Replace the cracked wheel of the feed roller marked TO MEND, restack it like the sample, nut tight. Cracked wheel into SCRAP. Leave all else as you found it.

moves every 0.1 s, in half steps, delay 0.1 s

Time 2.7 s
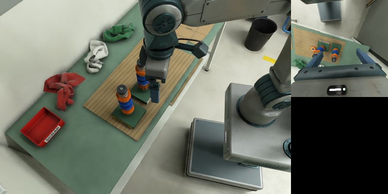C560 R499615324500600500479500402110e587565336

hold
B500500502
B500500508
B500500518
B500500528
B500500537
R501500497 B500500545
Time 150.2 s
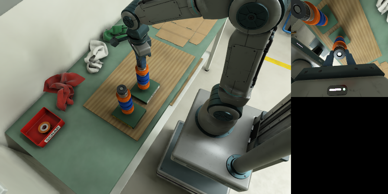C560 R483660379500600499477500597037e550563335

R498500501500596500500
R500500500500550500500
hold
hold
R500500500500500500514
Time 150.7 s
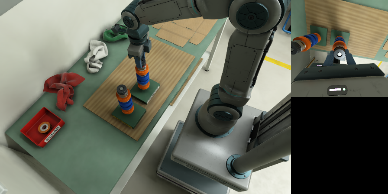C560 R483660379500600500531500595037e550563335

hold
hold
hold
hold
R500500500500470500500
R500500500500422500500
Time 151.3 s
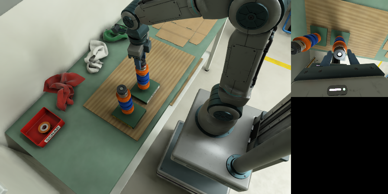C560 R483660379500600500531500595051e550563335

R500500500500386500500
R500500500500374500500
R500500500500372500500
R500500500500372500500
R500500500498372501500
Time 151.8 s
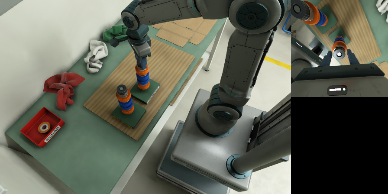C560 R483660379500600500437500578051e550563335

R500500500498372501500
R501500502500372500500
R501500502500372500500
R500500500500372500500
R499500498500374500500
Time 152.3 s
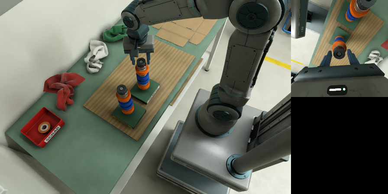C560 R483660379500600500402500479051e550563335

R500500500500374500500
R500500500500372500500
R498500501500372500500
R500500500500372500500
R500498500500372500500
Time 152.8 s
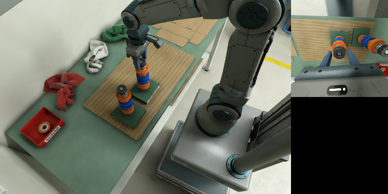C560 R482660379500600500475500403051e550563335

R500500500500372500500
R500500500500374500500
R500500500500374500500
R500500500500372500500
R500500500500372500500
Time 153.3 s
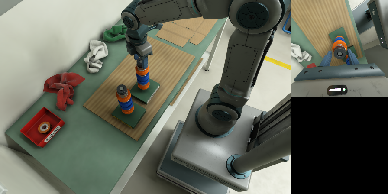C560 R483660379500600500575500434051e550563335

R500500500500372500500
R500500500500372500500
R500500500500372500500
R500500500500374500460
R501500502500404500460
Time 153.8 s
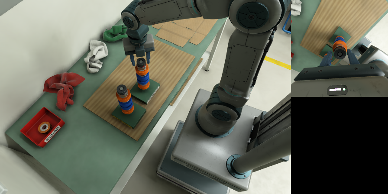C560 R482660379500600500593500537051e550563335

R501500502500450500460
R498500501500486500490
R498500501500500500490
R498500501500532500490
R498500501500580500500
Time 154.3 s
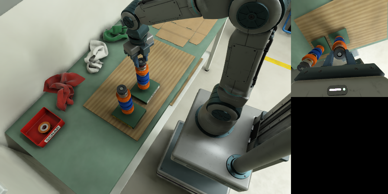C560 R483660379500600500576500565037e550563335

R498500501500616500500
R498500501500628500500
R498500501500630500500
R498500501500630500500
R497500499500630500500
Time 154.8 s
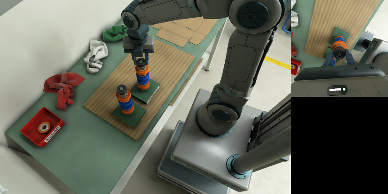C560 R483660379500600500596500473037e550563335

R497500499500630500500
R497500499500630500500
R498500501502630499500
R496500501500630500500
R496500501500630500500
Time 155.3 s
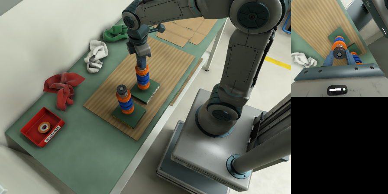C560 R483660379500600500530500404037e550563335

R496500501500630500500
R496500501500630500500
R496500501500630500500
R496500501502630499500
R496500501502630499500
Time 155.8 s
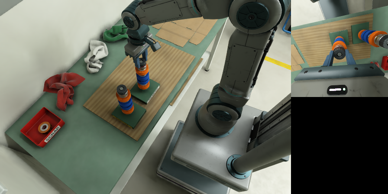C560 R483660379500600499421500439037e550563335

R496500501502630499500
R498500501502630499500
R499500503502630499500
R499500503500630500500
R499500503500630500500
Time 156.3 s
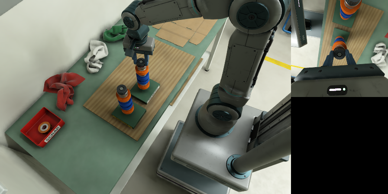C560 R483661379500600500410500543037e550563335

R499500503500630500500
R498500501500630500500
R498500501499630498500
R498500501499628498500
R498500501500598500500
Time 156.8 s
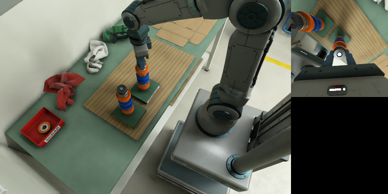C560 R483661379500600500488500599037e550563335

R498500501500550500500
hold
R498500501500502500500
hold
hold
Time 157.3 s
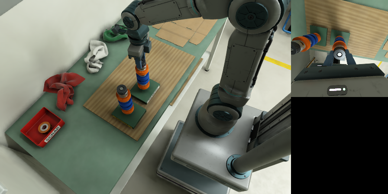C560 R483661379500600500532500595037e549563335

R498500501500500500513
hold
hold
hold
R502498499500488500500
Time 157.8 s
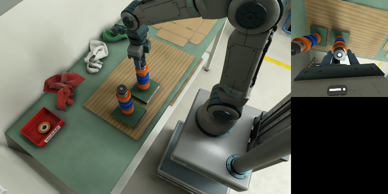C560 R482661379500600500532500595050e549563335

R502500499500446500500
R500500500500402500500
R500500500500378500500
R500500500500374500500
R500500500498372501500
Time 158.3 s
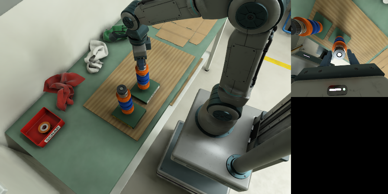C560 R482661379500600500466500594050e550563335

R500500500498372501500
R501500502500374500500
R500500500500374500500
R500498500500372500500
R500500500500372500500
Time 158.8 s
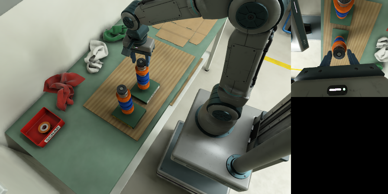C560 R483661379500600500403500524050e550563335

R500500500500374500500
R500500500498374501500
R500500500498372501500
R500500500500372500500
R500500500500372500500
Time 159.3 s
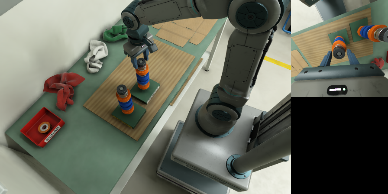C560 R483661379500600499444499417050e550563335

R500500500500374500500
R500500500500374500500
R500500500500372500500
R500500500500372500500
R501500502500374500500
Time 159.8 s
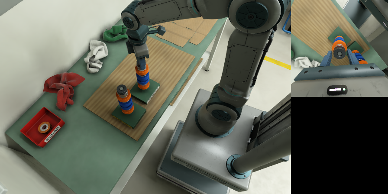C560 R482661379500600500549500413050e549563336

R501500502500374500500
R500498500500372500500
R499500498500372500500
R500500500498374501500
R502500499498374501500
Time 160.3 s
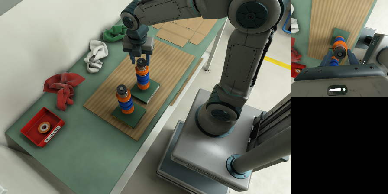C560 R482661379500600500600500504050e550563336

R500500500500384500460
R500500500500426500460
R500500500500470500463
hold
R500500500500510500500
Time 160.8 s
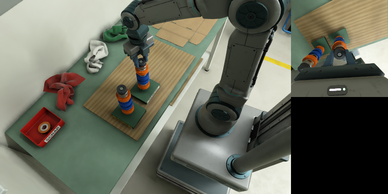C560 R483661379500600500577500564036e550563336

R500500500500550500500
R500500500500592500500
R498500501500614500500
R498500501500616500500
R497500499502616499500
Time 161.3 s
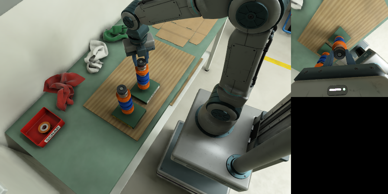C560 R483661379500600499600500508036e550563336

R497500499502618499500
R497500499500618500500
R497500499500618500500
R497500499500618500500
R497500499500618500500
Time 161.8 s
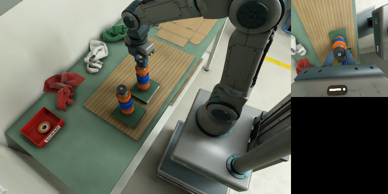C560 R483661379500600500559500419036e550563335

R496500501500616500500
R496500501500616500500
R496500501500618500500
R496500501500618500500
R496500501500618500500
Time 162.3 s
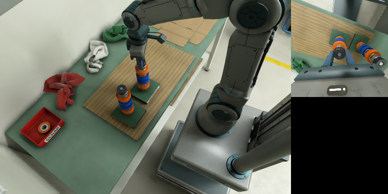C560 R483661379500600499463499407036e550563335

R496500501500618500500
R496500501502618499500
R496500501502616499500
R497500503502616499500
R499500503502616499500
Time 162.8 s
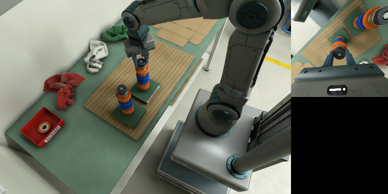C560 R483661379500600499404500473036e550563335

R499500503502610499500
R499500503502604499500
R499500503502602499500
R499500503500602500500
R499500503500602500500
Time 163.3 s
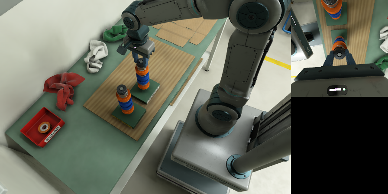C560 R483661379500600500427500568036e550563335

R499500503500594500500
R498500501500560500500
hold
R501500502499508498500
R501500502
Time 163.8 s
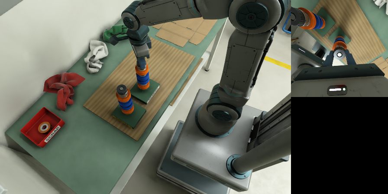C560 R483661379499600500470500595037e550563335

hold
R501500502500502500523
hold
hold
hold
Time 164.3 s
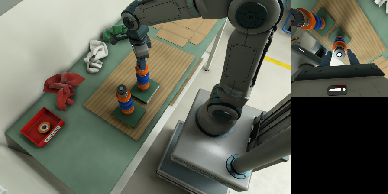C560 R483661379500600500471500596060e549563336

R499500498500500500503
R500492500
R500482500500500500509
R500462500
R500440500500500500517
